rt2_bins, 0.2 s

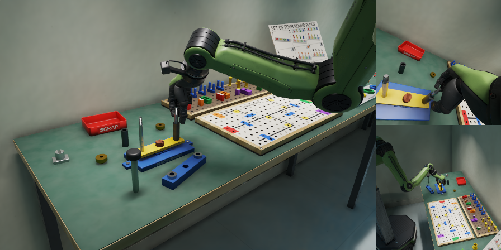R 455 -385 861, 0 0 -100, 60 -80 0, 33, tips 15 23 124, 23 71 126, 6 70 125, -10 40 66. Base. Camera 208 303 1174, 28 -86 -42, -95 -32 2

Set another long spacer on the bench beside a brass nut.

0 130 131 121 128 128 138 190 128 132 128 128 123 128 128 124 128 128 128 128 128 128 128
